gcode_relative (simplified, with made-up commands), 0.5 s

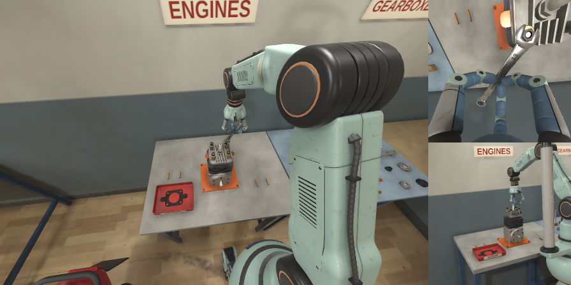R 512 39 257, -6 -6 -100, 64 76 -9, 7, tips 0 -15 136, 7 8 135, -6 7 135. Base. Head -8 50. Camera 48 200 744, 64 -9 -77, -14 -99 0

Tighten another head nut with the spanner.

G91 G1 X-16.0 Y-15.6 Z0.7 A0.5 B-1.1 C-15.5 S0.3
